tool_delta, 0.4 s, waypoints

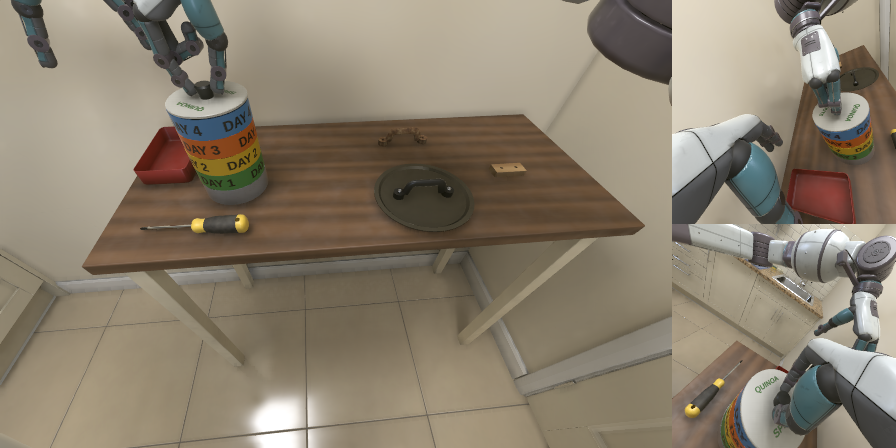R -216 179 455, 1 100 1, -100 1 -7, 10, tips 22 37 153, 23 80 155, 9 56 79. L -402 151 523, 0 100 0, -78 0 -62, 119, tips 21 16 151, 30 -131 152, 6 -133 153. Base. Camera 395, 0 76 65, 100 0 0

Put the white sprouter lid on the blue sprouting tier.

R500500501500500500503t500498500i500502500m500499501 Lt500500500i500500500m500500500 B500500500
